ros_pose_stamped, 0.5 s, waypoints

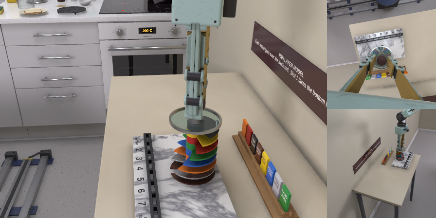R 865 -188 1076, 0 0 -100, 25 97 0, 45. Base. Camera 779 -788 1377, 3 88 -47, 100 -4 0
pose: {position: {x: 0.8651, y: -0.1885, z: 1.0759}, orientation: {x: 0.126, y: 0.992, z: 0.002, w: 0.001}}
gripper: {position: 0.0454}
base: {forward: 0.0000, left: 0.0000, turn_left: 0.000}

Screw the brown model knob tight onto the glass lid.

pose: {position: {x: 0.8653, y: -0.1886, z: 1.0759}, orientation: {x: -0.214, y: 0.977, z: -0.001, w: 0.001}}
base: {forward: 0.0000, left: -0.0005, turn_left: 0.000}
